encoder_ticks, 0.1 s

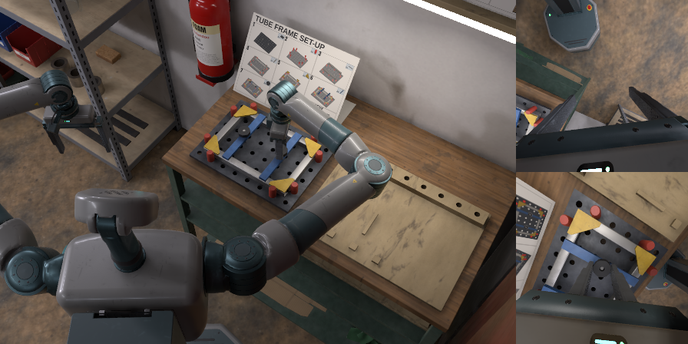R joints 78 54 -74 102 -96 98 151, 600 -351 98, 0 0 -100, -97 25 0, 41. L joints 115 47 -102 116 -72 89 -114, 524 237 237, 0 0 -100, 0 100 0, 128. Torso joints 710. Base. Camera -451 -288 1510, 57 1 -82, -2 -100 -2
2937,2667,1208,3207,961,3158,3760,41,3359,2587,890,3365,1230,3062,756,128,710,0,0,2048

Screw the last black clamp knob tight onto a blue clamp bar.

2937,2667,1208,3206,961,3158,3759,51,3359,2587,890,3365,1231,3062,756,128,710,0,0,2048
